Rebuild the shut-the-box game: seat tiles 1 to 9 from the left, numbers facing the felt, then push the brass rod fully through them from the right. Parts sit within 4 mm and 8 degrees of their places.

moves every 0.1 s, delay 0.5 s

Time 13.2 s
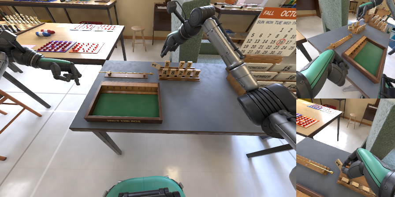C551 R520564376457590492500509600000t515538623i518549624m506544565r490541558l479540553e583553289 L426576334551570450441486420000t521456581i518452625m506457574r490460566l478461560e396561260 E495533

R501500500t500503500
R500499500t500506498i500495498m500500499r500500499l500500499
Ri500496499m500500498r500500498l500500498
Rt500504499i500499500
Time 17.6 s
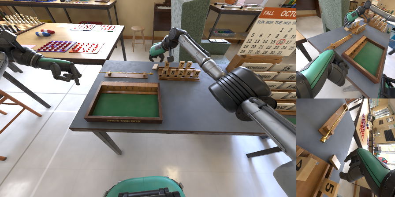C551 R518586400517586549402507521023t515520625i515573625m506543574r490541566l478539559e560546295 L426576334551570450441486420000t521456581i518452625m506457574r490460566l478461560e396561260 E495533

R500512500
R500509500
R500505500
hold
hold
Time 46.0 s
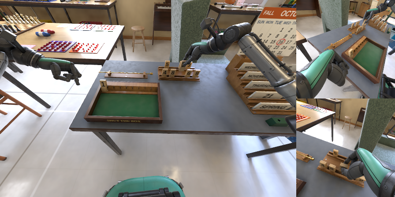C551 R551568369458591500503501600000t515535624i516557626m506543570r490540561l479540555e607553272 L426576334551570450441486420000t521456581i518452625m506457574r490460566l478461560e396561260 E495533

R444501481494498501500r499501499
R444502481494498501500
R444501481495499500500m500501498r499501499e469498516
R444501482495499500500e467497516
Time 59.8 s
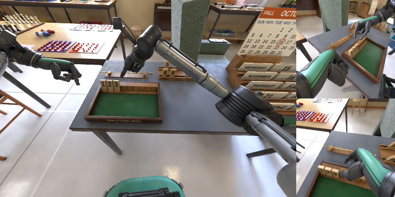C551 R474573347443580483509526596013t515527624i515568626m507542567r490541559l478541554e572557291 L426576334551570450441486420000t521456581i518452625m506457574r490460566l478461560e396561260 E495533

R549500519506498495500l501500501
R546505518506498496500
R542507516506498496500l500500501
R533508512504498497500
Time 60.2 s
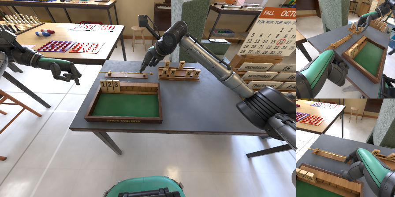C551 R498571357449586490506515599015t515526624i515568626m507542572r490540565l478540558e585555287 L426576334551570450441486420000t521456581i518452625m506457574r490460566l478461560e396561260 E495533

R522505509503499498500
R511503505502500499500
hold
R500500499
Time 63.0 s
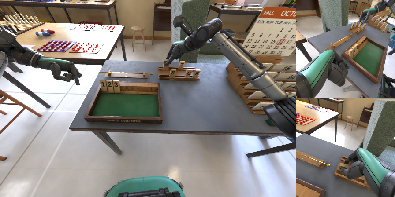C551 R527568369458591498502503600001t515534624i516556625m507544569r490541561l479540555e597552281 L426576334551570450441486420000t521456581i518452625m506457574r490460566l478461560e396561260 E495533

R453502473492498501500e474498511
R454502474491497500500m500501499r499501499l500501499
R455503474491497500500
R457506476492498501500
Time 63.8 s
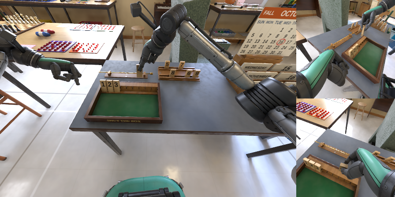C551 R492565348458588476496524597001t515534624i516556625m507544563r490542557l478542551e579549291 L426576334551570450441486420000t521456581i518452625m506457574r490460566l478461560e396561260 E495533

R496520500500500500500
R499510501
hold
R501500500
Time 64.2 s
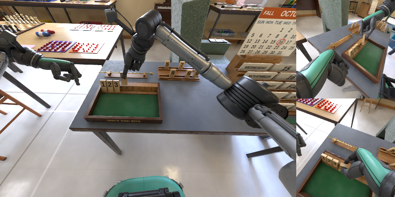C551 R476570340458584467494534594001t515534624i516556625m507545563r490542556l478542551e568552293 L426576334551570450441486420000t521456581i518452625m506457574r490460566l478461560e396561260 E495533

hold
hold
hold
R499503501501499500500
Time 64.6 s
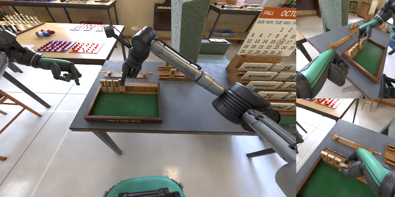C551 R473578339458584466493534594001t515534624i516556625m507545563r489542556l478542551e567555292 L426576334551570450441486420000t521456581i518452625m506457574r490460566l478461560e396561260 E495533

R499507502503499499500
R500507503
R502503503501501500500
R501501504500508498500e499496502
R500502503500513496500t502511497r500501499e495494503
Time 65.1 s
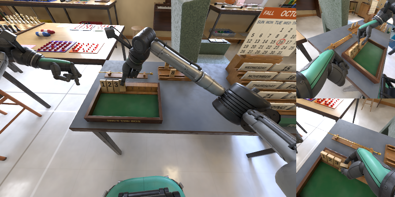C551 R474579339458584466493534594001t515534624i516556625m507545563r489542556l478542551e567556292 L426576334551570450441486420000t521456581i518452625m506457574r490460566l478461560e396561260 E495533

R499502502500511496500
R499503500
hold
hold
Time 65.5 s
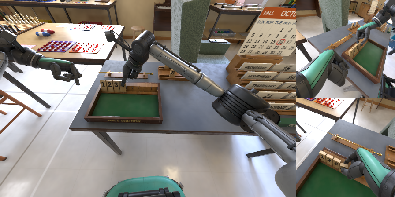C551 R474581340459585468493532594001t515534624i516556625m507545563r489542556l478542551e567556292 L426576334551570450441486420000t521456581i518452625m506457574r490460566l478461560e396561260 E495533

hold
R500499498t501508497i501492497
Rt500503499i500497499
R501498498t500499500i500501500
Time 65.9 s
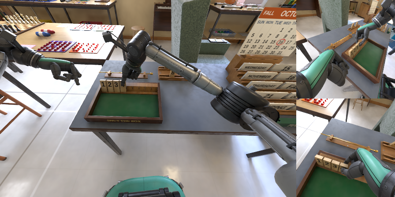C551 R474582342459587473507532594001t516534624i516556625m507545563r490543556l478542551e566555292 L426576334551570450441486420000t521456581i518452625m506457574r490460566l478461560e396561260 E495533

R500495500t500499500i500501500
R500489503t500498500i500502500
R502483508t500498500i500502500
R513480516502500501500t500495500i499507500m500500502r500499501l500499501
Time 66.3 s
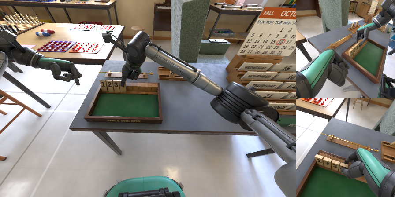C551 R473582341459587473507532594002t516534624i516556625m507545563r490543556l478542551e566555292 L426576334551570450441486420000t521456581i518452625m506457574r490460566l478461560e396561260 E495533

R525481524503500502500t500493500i499509500r500499502l501497503
R537486530505499502500t500495500m500499507r500498506l500499504
R543492532506499503500m500499504r500499504l501498504
R545496533507500503500m500498505l501499505e529499494
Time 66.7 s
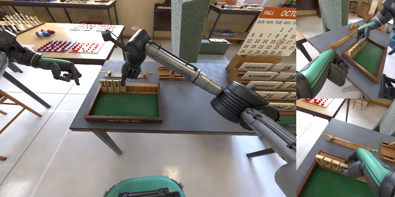C551 R473581341459587473507532594004t515532624i516558626m507545563r490543556l478542551e565554293 L426576334551570450441486420000t521456581i518452625m506457574r490460566l478461560e396561260 E495533

R545497533507500503500m500499504r500498503l501499504e527498493
R545496533507500502500r500498503l500500503
R546496532507499502500m499500502r500499503l500500502
R545497532507499503500m499501502
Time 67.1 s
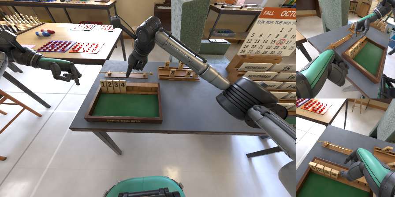C551 R482573351457587477506529596015t515526624i515567626m507544566r490541559l478540553e570551293 L426576334551570450441486420000t521456581i518452625m506457574r490460566l478461560e396561260 E495533

R545498532507500503500r500501502
R544500532507500503500
R542502530507500503500m500501501
R539506528506500502500
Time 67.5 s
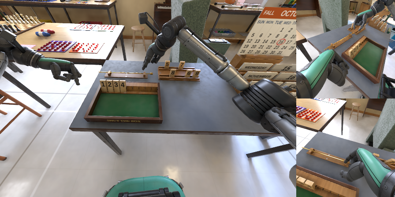C551 R498572363454587484505521598015t515525624i515568626m507542571r490540563l479539558e581551290 L426576334551570450441486420000t521456581i518452625m506457574r490460566l478461560e396561260 E495533

R536508525505500502500m500500501
R527508520504500502500
R519506514504500501500
R509503507
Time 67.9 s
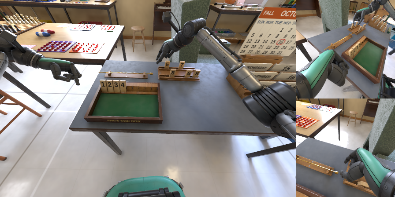C551 R519571378451587492503510599016t515525624i515568626m506543573r490540565l478539559e586551288 L426576334551570450441486420000t521456581i518452625m506457574r490460566l478461560e396561260 E495533

hold
hold
hold
hold
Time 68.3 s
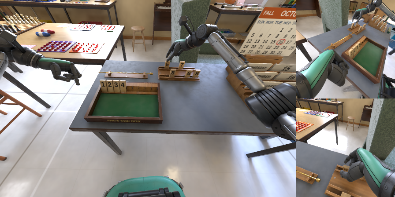C551 R534574389448585498502504600016t515525624i515568626m506543574r490540566l478539559e587551287 L426576334551570450441486420000t521456581i518452625m506457574r490460566l478461560e396561260 E495533

hold
R500508499e502501500
R499516500499501500500t500502500i500497500e501503499
R499520500t500504500i500494500
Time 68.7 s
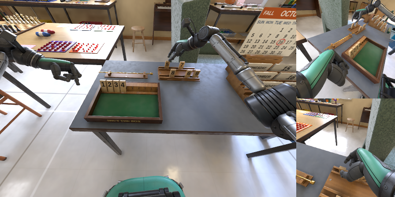C551 R536575391448585500502501600016t515525624i515568626m506543574r490540566l478539559e587552287 L426576334551570450441486420000t521456581i518452625m506457574r490460566l478461560e396561260 E495533

R499516500t500504500
R499510499t500504500i500494500
R500504499t500503500i501494500
R500500500t500503500i501494500
Rt500503500i501494500
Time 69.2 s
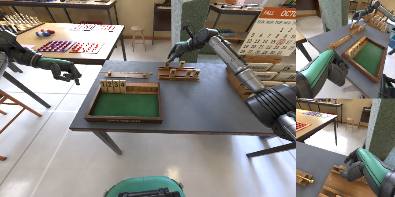C551 R536578391448585500503502600015t515526624i515568626m506543574r490540566l478539559e588552287 L426576334551570450441486420000t521456581i518452625m506457574r490460566l478461560e396561260 E495533

Rt499504500i500494500
R500498500t499500500i500497499
R500490499t501504498i501494497m500500499
R500479499t502509497i502490495m500500497r500500497l501501498
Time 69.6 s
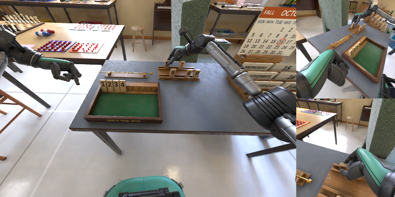C551 R535583390448585500503502600007t515530624i516560626m506543574r490540566l478539559e587554286 L426576334551570450441486420000t521456581i518452625m506457574r490460566l478461560e396561260 E495533

R500463499t502513496i502490495
R498454497m500500497r500500497l501501497
R486461486497499500500m500500497r500500497
R473477473495498500500m500500497l500500498
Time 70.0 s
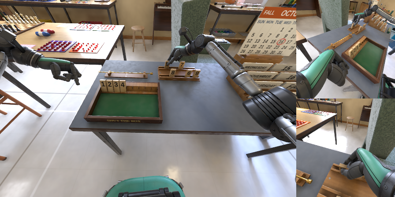C551 R535582391448585500503502600003t515532625i516556627m506543574r490540566l478539559e587554286 L426576334551570450441486420000t521456581i518452625m506457574r490460566l478461560e396561260 E495533

R463491464493498501500t501511497m500500497r500500497l500500498e505501497
R460499460492498501500e504503497
R457502458492498500500m500500497r500501497l500501498
R457503458492498500500
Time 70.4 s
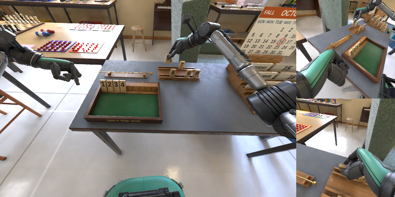C551 R535570390448585500503502600002t515532624i517555625m506543571r490540563l479540557e587549288 L426576334551570450441486420000t521456581i518452625m506457574r490460566l478461560e396561260 E495533

R457502459492497501500m500500497r500501498l500501498
R458502459492497501500
R458502459492497500500
R458503459492498500500m500501498r500501499l500501499
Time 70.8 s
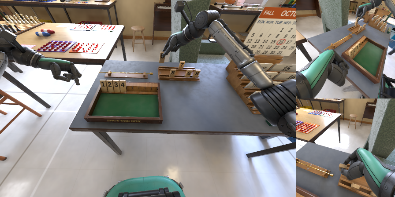C551 R524564379447585493501509600002t515533624i517555625m506544568r490540560l479540555e589548287 L426576334551570450441486420000t521456581i518452625m506457574r490460566l478461560e396561260 E495533

R459505460492498501500e486503505
R461509463493498501500
R470518473495498500500r499501499
R480527483496498500500
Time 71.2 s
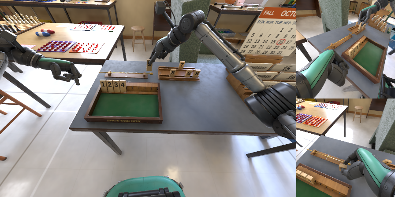C551 R504565360447583481498521598002t515533624i517555625m506544564r490541557l478541552e587551287 L426576334551570450441486420000t521456581i518452625m506457574r490460566l478461560e396561260 E495533

R490528493
R496523499
R499512501
R500504500
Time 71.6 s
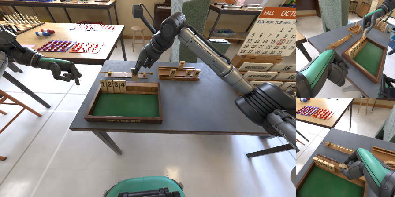C551 R487567343447580471495531595002t515533624i517555625m506545563r490542556l478542551e581553289 L426576334551570450441486420000t521456581i518452625m506457574r490460566l478461560e396561260 E495533

hold
hold
R500503504497499500500
R500507507495498500500
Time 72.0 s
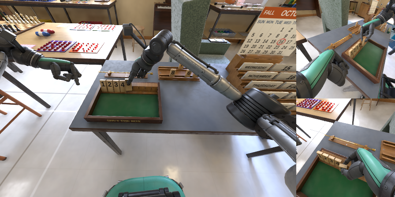C551 R482577339448579467494535594002t515533624i517555625m506545563r489543556l478542551e578558288 L426576334551570450441486420000t521456581i518452625m506457574r490460566l478461560e396561260 E495533

R501506506496498500500
R501503504498500500500
R501501503500507498500
R501502503501513496500
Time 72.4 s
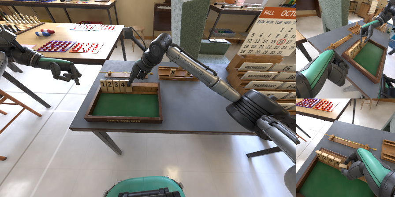C551 R482578339448579467494535594002t515533624i517555625m506545563r489543556l478542551e578558288 L426576334551570450441486420000t521456581i518452625m506457574r490460566l478461560e396561260 E495533

R500503501500511496500
R499503500
R499502500
hold
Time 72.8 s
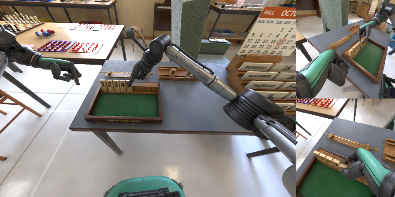C551 R482581341448577463493540592002t515533624i517555625m506545563r489543556l478542551e577558289 L426576334551570450441486420000t521456581i518452625m506457574r490460566l478461560e396561260 E495533

hold
R500499498t501506499i500495499
R500498496t500499500i500499500
R500497497i500500499
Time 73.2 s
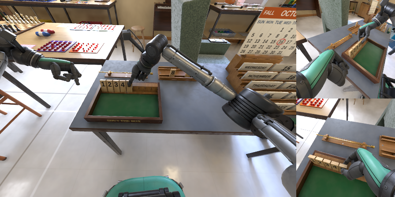C551 R482582342447579469506540592002t515533624i517555625m506545563r489543556l478542551e576558289 L426576334551570450441486420000t521456581i518452625m506457574r490460566l478461560e396561260 E495533

R500496499t500498500i500501499
R501490502t500499500i500502500
R503483506t500498500i500503500e500489504
R514479511501499500500t500493500i499511500m500499504r500500503l501498502
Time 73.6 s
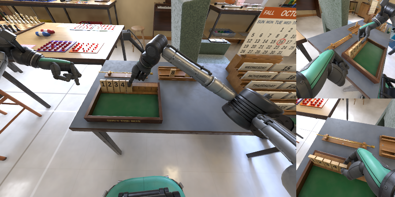C551 R482582342447579469506539592003t515533624i516556626m506545563r489543556l478542551e576558289 L426576334551570450441486420000t521456581i518452625m506457574r490460566l478461560e396561260 E495533

R527479514503499499500t500494500r500499504l500499503
R541485516506499498500t500497500m500498505r500498507l501498505
R548491515507499498500m500500506l500500503
R552496514507499498500t500501500r500500503l500500503
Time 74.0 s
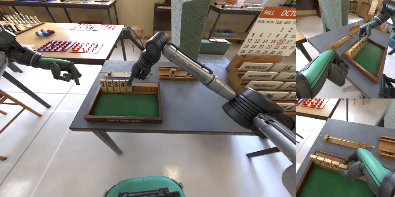C551 R482579342448579469506540592006t515530624i516557625m506545563r489543556l478542551e576558289 L426576334551570450441486420000t521456581i518452625m506457574r490460566l478461560e396561260 E495533

R552495514507499498500m500501504r500500502l500500502
R552495514507499498500r500500502e532494484
R552496514507499498500m500500502e530493483
R552495515507499498500m500500502r500500502l501500501e528494483
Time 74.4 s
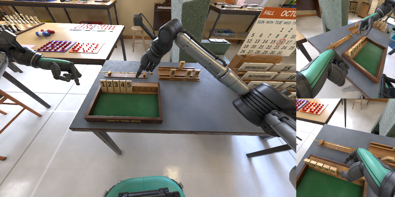C551 R492573347449581472505535593016t515524624i515567625m506543567r490541560l478541555e581553289 L426576334551570450441486420000t521456581i518452625m506457574r490460566l478461560e396561260 E495533

R551495515507499498500
R551497514507500497500l501499501
R550497514507500498500
R549500513507499498500
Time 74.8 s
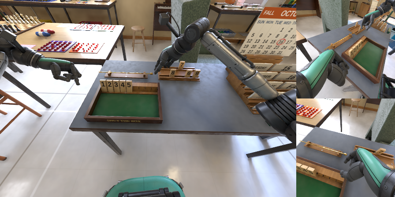C551 R513571353452585479505526596016t515525624i515568625m506544572r490541564l478540558e594552283 L426576334551570450441486420000t521456581i518452625m506457574r490460566l478461560e396561260 E495533

R548502513507499498500
R544506512506499498500
R540508512506500498500
R531507509504500498500
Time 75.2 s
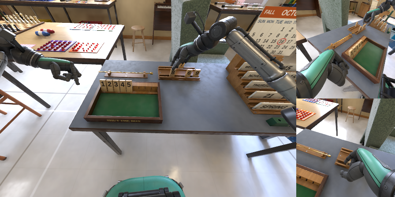C551 R534569359454588488504516599016t515525624i515568625m506543574r490541566l479540559e605550276 L426576334551570450441486420000t521456581i518452625m506457574r490460566l478461560e396561259 E495533

R522505506503500499500e506497493
R510502503
hold
hold
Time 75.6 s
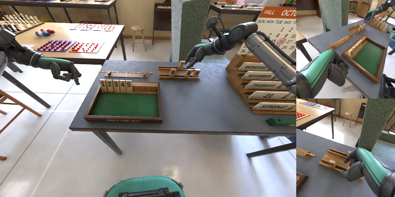C551 R556571366457590496503506600016t515525624i515568625m506543574r490540566l479539559e611549269 L426576334551570450441486420000t521456581i518452625m506457574r490460566l478461560e396561260 E495533

hold
hold
R500505500
R500511500
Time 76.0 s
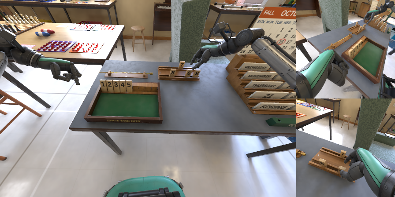C551 R564573368458591500503502600016t515525624i515568625m506543574r490540566l479539559e613549266 L426576334551570450441486420000t521456581i518452625m506457574r490460566l478461560e396561260 E495533

R500518501
R500520502t500502500i500498500
R499518501500499499500t500504500i500496500
R499513500i500496500
R499507500500500500500t500504500i500496500
Rt500503500i500496500
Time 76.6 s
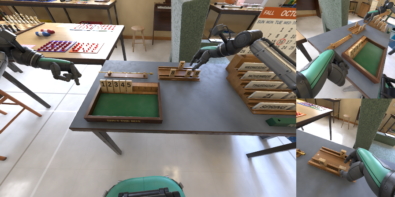C551 R564575368458591500503502600016t515525624i515568625m506543574r490540566l479539559e613550266 L426576334551570450441486420000t521456581i518452625m506457574r490460566l478461560e396561260 E495533

Rt500503500i500495500
Rt500503500i500495500
Rt500503500i501495500
R500498500t500503500i501495500
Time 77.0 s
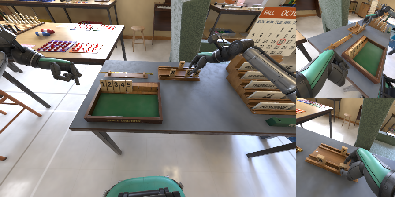C551 R564582369459591499502502600011t515529624i515565625m506543574r490540566l479539559e613552266 L426576334551570450441486420000t521456581i518452625m506457574r490460566l478461560e396561260 E495533

R500490500t500499500i500498500
R500480499t500504499i500496498m500500499r500500499
R500466499t501509498i501492497m500500497r500500497l500500498
R498457498t501512496i502490496
